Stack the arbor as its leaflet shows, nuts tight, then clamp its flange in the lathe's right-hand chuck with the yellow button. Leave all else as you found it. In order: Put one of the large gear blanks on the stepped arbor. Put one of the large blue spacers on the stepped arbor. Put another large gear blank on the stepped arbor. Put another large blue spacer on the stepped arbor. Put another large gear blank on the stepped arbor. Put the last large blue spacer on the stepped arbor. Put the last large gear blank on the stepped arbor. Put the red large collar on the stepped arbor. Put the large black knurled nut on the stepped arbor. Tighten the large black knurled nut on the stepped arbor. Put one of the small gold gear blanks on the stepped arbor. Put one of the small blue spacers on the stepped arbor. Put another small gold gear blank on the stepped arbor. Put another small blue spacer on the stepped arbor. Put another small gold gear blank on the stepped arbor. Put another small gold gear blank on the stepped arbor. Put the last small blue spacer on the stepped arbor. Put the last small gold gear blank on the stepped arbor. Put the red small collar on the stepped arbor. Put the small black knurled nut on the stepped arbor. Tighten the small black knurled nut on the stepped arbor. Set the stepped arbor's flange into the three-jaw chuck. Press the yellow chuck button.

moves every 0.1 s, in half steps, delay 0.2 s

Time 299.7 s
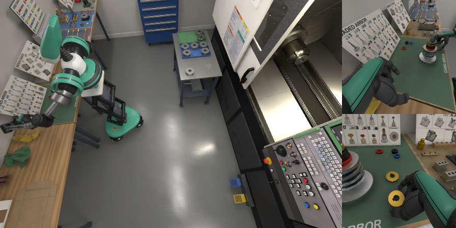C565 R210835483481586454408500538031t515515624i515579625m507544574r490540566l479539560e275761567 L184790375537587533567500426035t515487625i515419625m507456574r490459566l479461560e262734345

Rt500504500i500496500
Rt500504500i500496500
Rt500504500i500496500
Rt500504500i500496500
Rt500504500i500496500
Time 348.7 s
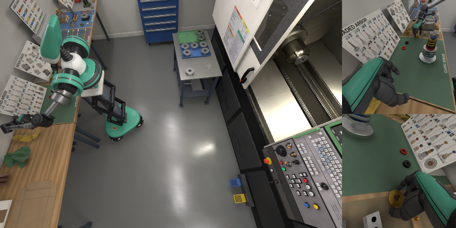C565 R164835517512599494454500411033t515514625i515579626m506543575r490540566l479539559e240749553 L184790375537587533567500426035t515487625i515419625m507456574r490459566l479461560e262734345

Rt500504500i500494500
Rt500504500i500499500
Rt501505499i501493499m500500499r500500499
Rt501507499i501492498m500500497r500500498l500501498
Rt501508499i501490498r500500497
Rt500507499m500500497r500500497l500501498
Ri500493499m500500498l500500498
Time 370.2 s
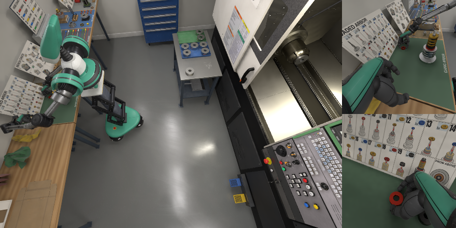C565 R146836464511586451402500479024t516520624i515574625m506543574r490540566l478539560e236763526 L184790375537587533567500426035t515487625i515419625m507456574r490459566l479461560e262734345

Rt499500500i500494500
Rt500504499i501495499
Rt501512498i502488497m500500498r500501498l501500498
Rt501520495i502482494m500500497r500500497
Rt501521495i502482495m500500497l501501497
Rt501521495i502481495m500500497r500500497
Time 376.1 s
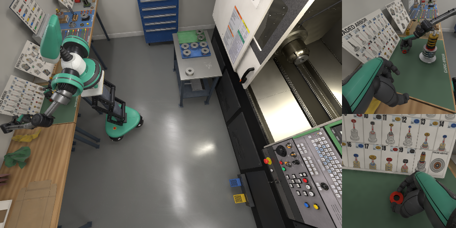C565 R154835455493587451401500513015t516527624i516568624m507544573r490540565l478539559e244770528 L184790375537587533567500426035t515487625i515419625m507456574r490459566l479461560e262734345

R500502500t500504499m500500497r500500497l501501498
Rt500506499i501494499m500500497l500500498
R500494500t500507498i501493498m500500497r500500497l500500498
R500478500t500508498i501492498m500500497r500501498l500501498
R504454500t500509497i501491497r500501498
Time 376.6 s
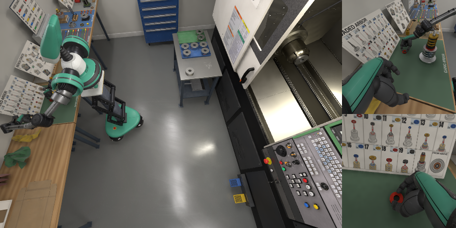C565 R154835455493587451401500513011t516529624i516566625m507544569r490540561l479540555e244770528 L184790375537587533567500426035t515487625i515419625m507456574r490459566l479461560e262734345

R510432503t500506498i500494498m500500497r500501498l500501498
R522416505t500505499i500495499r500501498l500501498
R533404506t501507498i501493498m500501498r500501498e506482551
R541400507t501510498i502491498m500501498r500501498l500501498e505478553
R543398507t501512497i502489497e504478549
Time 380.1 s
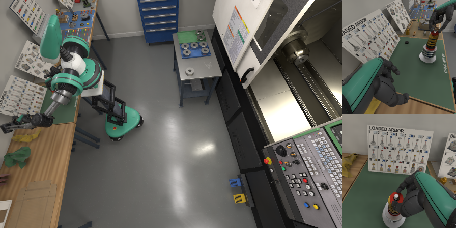C565 R198788452494587451401500513011t515529623i516566625m507545563r490543556l478542551e255765552 L184790375537587533567500426035t515487625i515419625m507456574r490459566l479461560e262733345

R500502500
R500506500
R500508500
R500510500e500498504
R502510500e500496504
R502512500t500505499i500495499e502500502
R502508500t500507498i500492498
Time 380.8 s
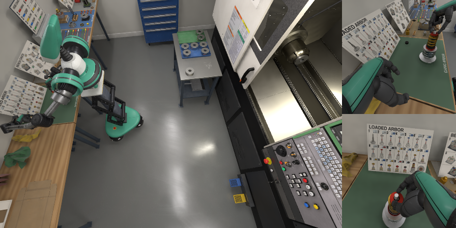C565 R198790452493587450401500514011t515529623i516566625m507545563r490543556l478542551e255765552 L184790375537587533567500426035t515487625i515419625m507456574r490459566l479461560e262733345

R502506500500500500500t500505499i500494499
R500500500t500507498i501492498
Rt500508498i501491498
R500500500
hold
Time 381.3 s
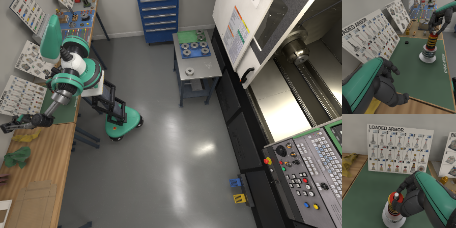C565 R198790452493586450401500513011t516530623i515566625m507545563r490543556l478542551e255765552 L184790375537587533567500426035t515487625i515419625m507456574r490459566l479461560e262733345

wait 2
R502500500
Rt500504499i501495499m500500502r500499502l500499501
Rt500496501i500502500m500499506r500498506l501498505
Rt500490501i500507500m500497509r500499506l500499506
Rt499489501i499508500m499499508r500498508l501498507
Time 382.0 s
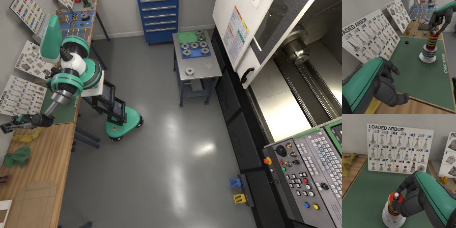C565 R198790452493586450401500513011t515530623i516566625m507545564r490543556l478541551e255765552 L184790375537587533567500426035t515487625i515419625m507456574r490459566l479461560e262733345

Rt499491501i499509501m499500506
Rt500497500i500504500l501499503
Ri500501500
Ri500498500
hold
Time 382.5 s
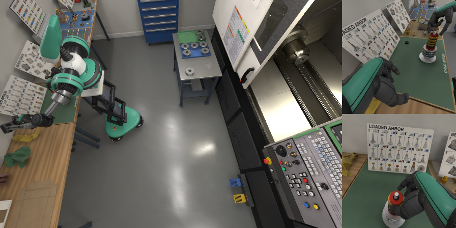C565 R198791452493587450401500513025t515519625i515575625m506543574r490540565l479539559e255765552 L184790375537587533567500426035t515487625i515419625m507456574r490459566l479461560e262733345

R500496502
R501482506
R502468512
R502458529
R498460544502498500500
R486480549502494500500
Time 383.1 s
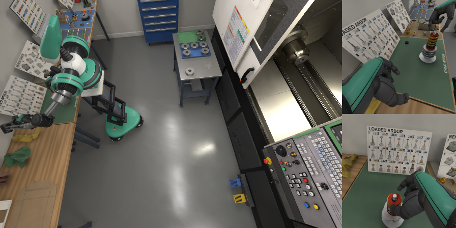C565 R199786454493586450401500513024t515520624i515574626m506543574r490540566l479539559e255764553 L184790375537587533567500426035t515487625i515419625m507456574r490459566l479461560e262733345

R468508542504490500500
R445540537506486501500
R427562537508482501500
R419574538508480501500
R416578540508480501500
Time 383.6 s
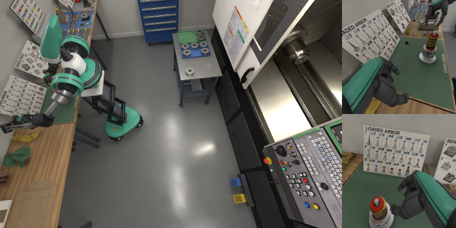C565 R193786464496588453400499507024t515520624i515574626m506543574r490540566l479539559e256757562 L184790375537587533567500426035t515487625i515419625m507456574r490459566l479461560e262733345

R416578540508480501500
R416578540508480501500
R416578540510478503500
R417578538510478503500
R419576538510480503500
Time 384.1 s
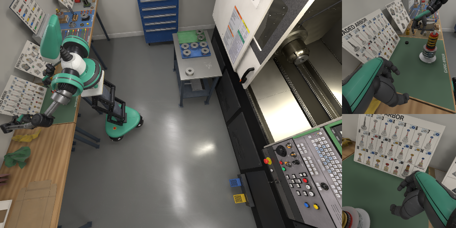C565 R172805474505591459401500488024t515520624i515574626m506543574r490540566l479539559e252755560 L184790375537587533567500426035t515487625i515419625m507456574r490459566l479461560e262733345

R425570535508484501500
R444554527506488501500
R464536518504490502500
R483518508
hold
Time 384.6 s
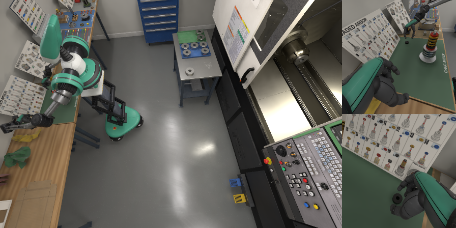C565 R152824484511594466404501471024t515520624i515574626m506543574r490540566l479539559e241756549 L184790375537587533567500426035t515487625i515419625m507456574r490459566l479461560e262733345

hold
R500500500502500500500
hold
hold
R494512497
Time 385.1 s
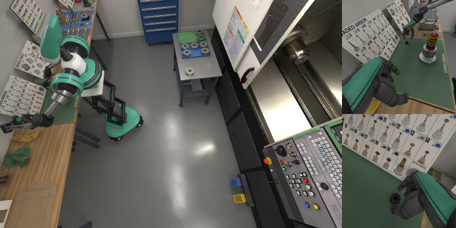C565 R150825485510594468405500470024t515520624i515574626m506543574r490540566l479539559e240757546 L184790375537587533567500426035t515487625i515419625m507456574r490459566l479461560e262733345

R488524497
R486538496500502500500
R484544498
R490542499
R496528500
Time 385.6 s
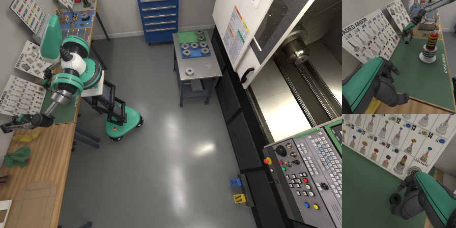C565 R148831484510594467405500470024t515520624i515574626m506543574r490540566l479539559e239758542 L184790375537587533567500426035t515487625i515419625m507456574r490459566l479461560e262733345

R502516502
hold
hold
Rt499500500
Rt499502500i500497500
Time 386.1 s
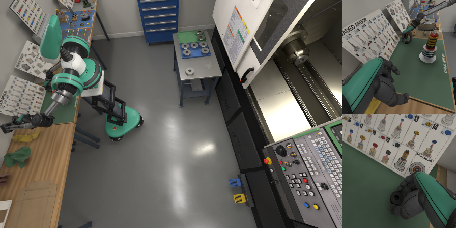C565 R147836484510594467405500470024t516520624i515574626m506543574r490540566l479539559e238760536 L184790375537587533567500426035t515487625i515419625m507456574r490459566l479461560e262733345

Rt499504500i500495500
hold
Rt499505500i500494500
Rt499505500i500494500
Rt499505500i500494500
R500504500t499501500i500498500
Rt500509498i501491498m500500499l500500499
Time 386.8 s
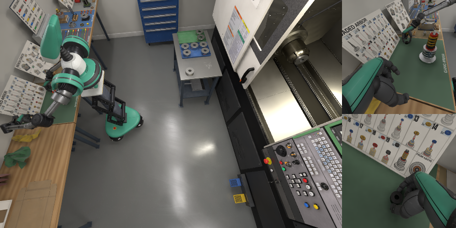C565 R147836484510594467404500470020t516521625i515569626m506543574r490540566l479539559e238760537 L184790375537587533567500426035t515487625i515419625m507456574r490459566l479461560e262733345

Rt501517496i502485495m500500497r500500497l500500497
Rt501523494i503480493
Rm500500497
Ri503481494m500500497r500500497l501501498
Ri502481494m500500497l501501498
Rm500500497r500500497l501501498
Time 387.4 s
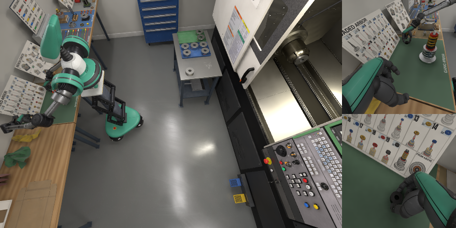C565 R147836484510594467404500470017t516523625i516566625m506543571r490540563l479539557e238760536 L184790375537587533567500426035t515487625i515419625m507456574r490459566l479461560e262733345

Rm500500497r500500497l500500498
R500500500
R500486500m500500497r500501497l500500498
R502464498500498500500e499484526
R511442489500486500500t501516496i502486496m500501497l500501498
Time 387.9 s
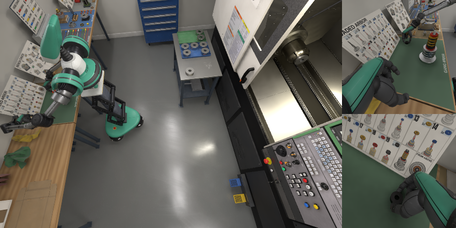C565 R147836484510594468404500470017t516523625i515566625m506543566r491540559l479540553e237760536 L184790375537587533567500426035t515487625i515419625m507456574r490459566l479461560e262733345

R525428479500472500500t501514497i501488497r499501499
R539426465498456500500t502516496i502486496
R548428454498444500500t501518495i502484495m500501499r499501499l500501499
R555430448500436500500t502520495i503481494r500502499
R557430447500432500500t502521494i503479493
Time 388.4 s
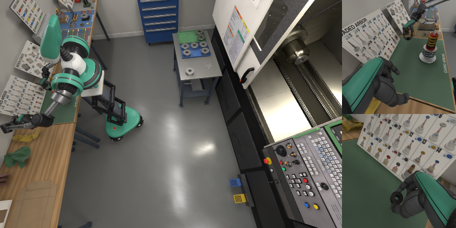C565 R152822480516594470411500454017t515523624i515567625m506544563r490541557l479541551e237756543 L184790375537587533567500426035t515487625i515419625m507456574r490459566l479461560e262733345

R557428447498432498500
R559428445498432498500
R559428445500434498500
R561428445500434500500e466474464
R561428445498432498500e465472457
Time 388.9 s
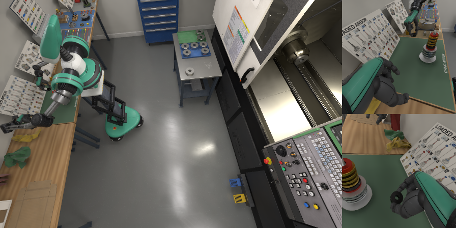C565 R167805468529594483451500413017t516524624i515567625m506545562r490543556l478542551e233752541 L184790375537587533567500426035t515487625i515419625m507456574r490459566l479461560e262733345

R559430445498432498500e466472449
R557434447500436498500
R553438450500442500500
R543452463500456500500
R529466475500470498500
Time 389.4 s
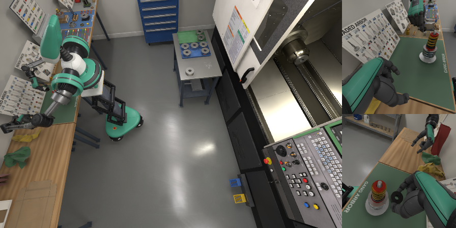C565 R184786454533594504512500401017t516524624i515567625m506545562r490543556l478542551e225745530 L184790375537587533567500426035t515487625i515419625m507456574r490459566l479461560e262734345

R516482488500484498500
hold
hold
hold
R516498504
R530498506
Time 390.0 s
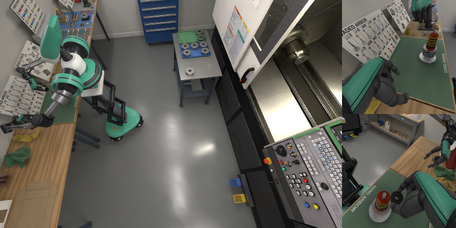C565 R189780449532594511530500405017t516524624i515567625m506545562r490543556l478542551e222742523 L184790375537587533567500426035t515487625i515419625m507456574r490459566l479461560e262734345

R541500509t500521494
R541502509498500500500
R529508508
R512512503
R502510500
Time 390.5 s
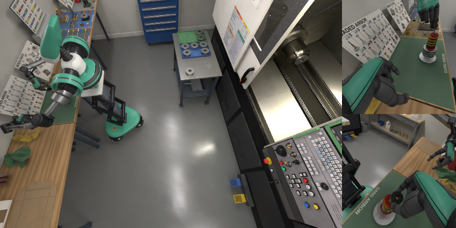C565 R196781451532594510530500405017t515524624i515567625m506545562r490543556l478542551e225745529 L184790375537587533567500426035t515487625i515419625m507456574r490459566l479461560e262734345

hold
hold
hold
hold
R502502500
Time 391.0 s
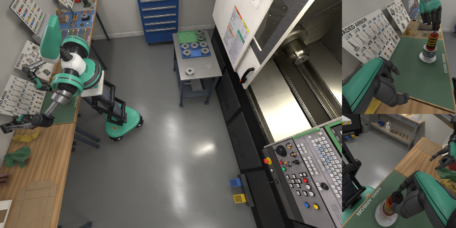C565 R197783451533594510530500405017t515524624i515567625m506545562r490543556l478542551e226746530 L184790375537587533567500426035t515487625i515419625m507456574r490459566l479461560e262734345

R502508500
R500512500
R500512500
R502510500
R500498500
hold
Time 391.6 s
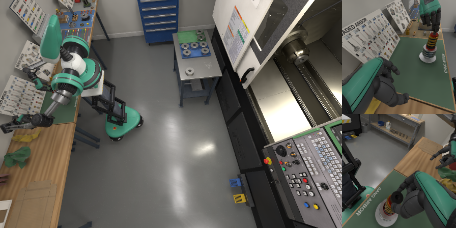C565 R197784451533594510530500405017t515524624i515567625m506545562r490543556l478542551e226747530 L184790375537587533567500426035t515487625i515419625m507456574r490459566l479461560e262733345

Rt502521495
hold
hold
hold
hold
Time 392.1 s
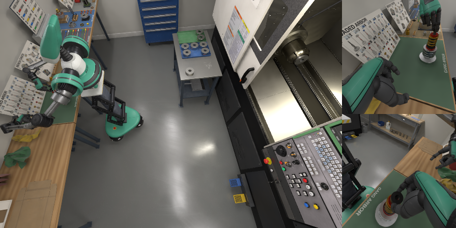C565 R197784451533594510530500405017t515523624i515566625m506545562r490543556l478542551e226747530 L184790375537587533567500426035t515487625i515419625m507456574r490459566l479461560e262734345

R502502500
hold
hold
R500504500
hold
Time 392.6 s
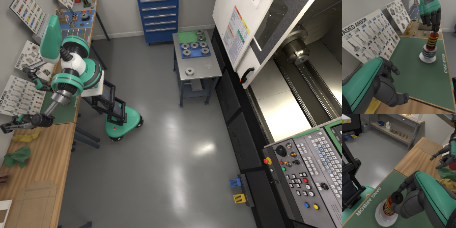C565 R197784451533594510530500405018t515523624i515566625m506545562r490543556l478542551e226747530 L184790375537587533567500426035t515487625i515419625m507456574r490459566l479461560e262734345

R502500502
R502498502
R502500500t503522494i503480494
R500498498
hold
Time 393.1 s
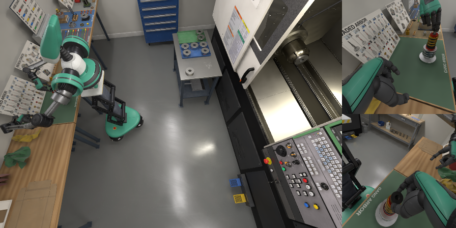C565 R198784451533594510530500405018t515523624i515566625m506545562r490543556l478542551e226747530 L184790375537587533567500426035t515487625i515419625m507456574r490459566l479461560e262734345

R500498498
R500502498
hold
R500504500
R502504500
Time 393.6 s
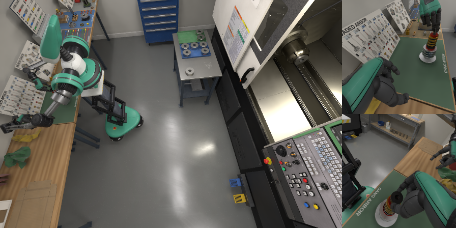C565 R198784451533594510530500405017t516524624i515567625m506545562r490543556l478542551e226747530 L184790375537587533567500426035t515487625i515419625m507456574r490459566l479461560e262734345

R502504500
R502504500
R500504500
R500504500
R500504500
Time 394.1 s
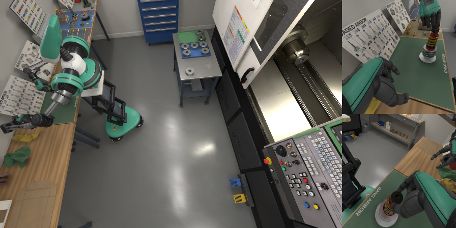C565 R198786451533594510530500405017t516524624i515567625m506545562r490543556l478542551e226748530 L184790375537587533567500426035t515487625i515419625m507456574r490459566l479461560e262734345

R502504500
R502504500
R500504500
R500504500
R502504500
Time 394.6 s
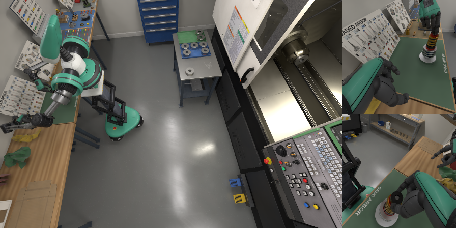C565 R198787451533594510530500405017t516524624i515567625m506545562r490543556l478542551e227748530 L184790375537587533567500426035t515487625i515419625m507456574r490459566l479461560e262734345

hold
R500506500
hold
R502504500t501521494
hold
hold
R500502502
R500498500
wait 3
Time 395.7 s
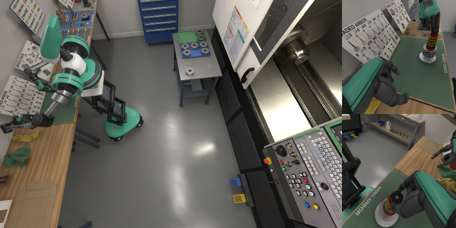C565 R198787451533594510530500405017t516524624i515567626m506545562r490543556l478542551e227748530 L184790375537587533567500426035t515487625i515419625m507456574r490459566l479461560e262734345

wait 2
Lt499502500i500497500m499500503r500501501
R500500500 Lt499509501i502489501m499500519r500504510l500500502
Lt500518500i504482500m498481540r499495534l501501521
Lt500522499i505482500m498451546r497457554l497480544
Lt500517498i504485498m499440532r498439545l493445543
Lt500509498m500454512r499444522l492436522
Lr499467501l493453499
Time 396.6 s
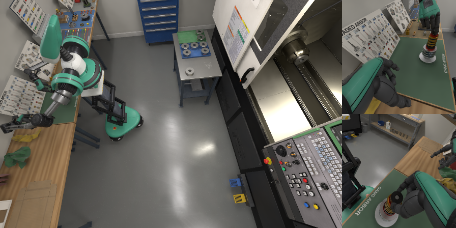C565 R198787451533594510530500405017t516524624i515567626m506545562r490543556l478542551e227748530 L184790375537587533567500426067t515503625i519402626m504440613r489455601l480462582e262734345

Rt500521494 Lm500493499r500485498l500483494
Ll500494497
R500500500500514500500 L500512504498496498500
R500500502500534500500t500520495i504481494 L499532510497490496500
R500500504500564500500 L499556522493480491500l500498499
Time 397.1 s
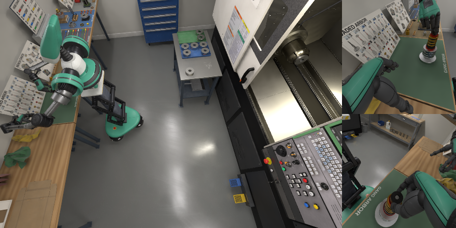C565 R198787451533594510530500405017t516524624i515567626m506545562r490543556l478542551e227748530 L184790375537587533567500426096t515512623i521394624m504394625r488395622l472400605e262734345

R499500506500590500500 L500576530491472489500
R503498506500604500500t502519495i501482494 L501590538489466489500
R505498507498608500500 L503598543491460489500
R507498505498610500500e565528557 L504596547493458491500e514524502
R508500503498610498500t505518496e564552522 L508592549497458496500e514522500
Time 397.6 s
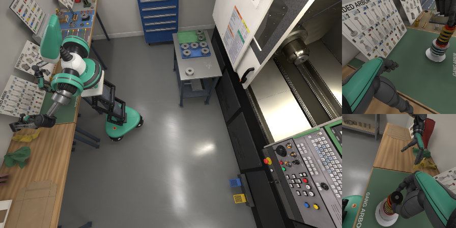C565 R198787451532594491471501404017t513524624i517567626m506545562r490543556l478542551e236751546 L184805381538586535579490440096t515512623i521394624m504394625r488393622l472396602e263738346

R508500503500610498500e551558494 L510582552500460498500
R508498501500610500500 L511574554504460500500
R508498499500612500500 L513564556508460503500
R508498497500612500500 L515556556511460505500
R509496495500598500500 L517544557515460508500
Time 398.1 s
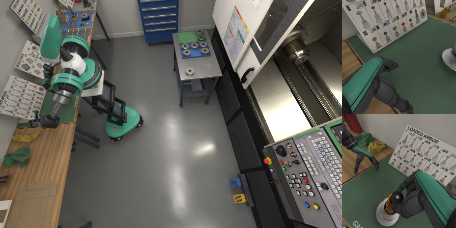C565 R198788451514594469408501461017t513525624i515568626m506545562r490543556l478542551e249761551 L185826393530584545593483468096t515512623i521394624m504394625r488393622l472396602e267745347

R507496495502578500500e493536412 L527544560519464506500
R503498494502548498500 L532542565526468503500r495503501
R501498496502522498500 L534536569530470500500r493508503
L539526573534472498500r492511505
Rt505516496 L545514578541474497500m498502501r491513506e563574524
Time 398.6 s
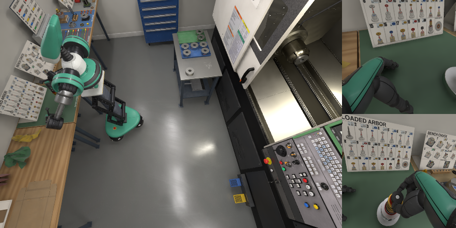C565 R199787451485594468409499542017t513525624i514569626m506545562r490543556l478542551e251773532 L186835407502579561600495502096t515512623i521394624m506393625r493384618l472396602e272749346

L547500574545478498500m498502501r491516506l497504503e595592534
R502496496 L549490559546478500500m499500500r492518507e593576534
L546476550548478502500r494520506l495505504e562542520
L548458548552480504500r495518505l494504503e536514504
L547444542553482509500r498508502l496503502
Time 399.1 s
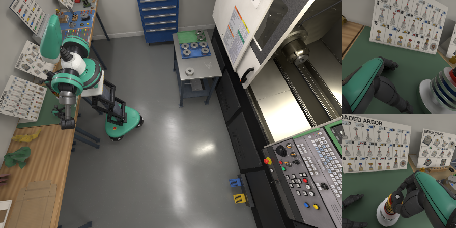C565 R198788451483594469412499547017t514525624i514569626m506545562r490543556l478542551e250773531 L193833424475553581596501529096t515512623i521394624m504394626r489388620l475394601e288764352

L546440532551484510500r502494499l500499500
L543446526545488510500r503489498l502498499
L534454516535492508500
L523468509523496507500
L512486503512498503500
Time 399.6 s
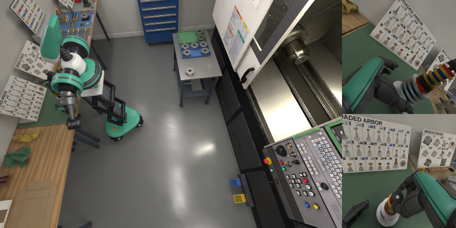C565 R198788451483594469412500547017t514525624i514569626m506545562r490543556l478542551e250773531 L205819434459513590590493542096t515512623i521394624m504393625r486398623l471397603e296767352

hold
hold
R502496496500498498500t504513497i502484496 L495502511
R502496498500496498500t502505499i501494499 L487504523
R502496498500494498500t500499500i500501500 L482506534
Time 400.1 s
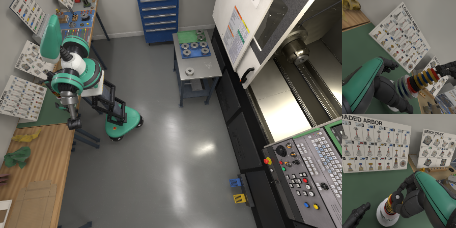C565 R198788451483594469412500547017t514525624i514568626m506545562r490543556l478542551e250773531 L207815435457502590590491543096t515512623i521394624m504393625r487394622l472396602e297767352

R502496498502492498500i500501500 L479508538
R500498498502476500500t499498500i500501500 L479508542
R500500500500456500500t500497500i501501500 L477508541
R498502502500428500500t500494500i500504499m500500501r500499501l500500501 L476508543
R496500503500408500500t501496500i501504499m500499505r500498504l500499504e498448593 L478508544
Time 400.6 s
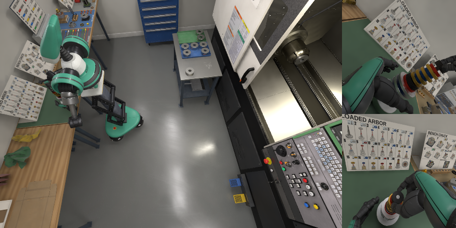C565 R198787451487594469408500539019t514524624i514572626m506545562r490543556l478542551e250773533 L203816443457502590590491543096t515512623i521394624m504393625r487394622l472396602e294772359

R494500503498396500500i501502499m500498507l501497504 L481508536
R494500501498394500500m500499508r500498506l500499504 L484506528
R492500499498396500500i500499500m500500506r500500504 L492504515
R492498497498396500500m500500505r500500503l500500502
R493498495496396500500r500500502 L500500498
